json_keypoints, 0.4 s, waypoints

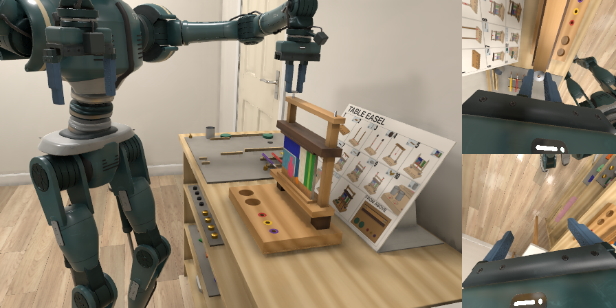R 302 -265 353, 0 0 -100, 0 100 0, 110. L 548 214 335, 0 0 -100, -70 -71 1, 21. Base. Camera 895 -730 483, -47 82 -33, 86 50 4
{"right": {"points": [302.4, -264.9, 473.1, 302.5, -329.9, 353.1, 302.4, -199.9, 353.2]}, "left": {"points": [548.3, 214.5, 454.9, 533.2, 199.1, 335.0, 562.3, 228.7, 334.8]}, "base": [0.0, 0.0, 0.000]}

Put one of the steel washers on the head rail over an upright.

{"right": {"points": [302.4, -264.8, 473.2, 302.5, -329.8, 353.2, 302.4, -199.8, 353.2]}, "left": {"points": [548.3, 214.3, 444.3, 540.8, 206.5, 324.4, 554.8, 220.7, 324.2]}}
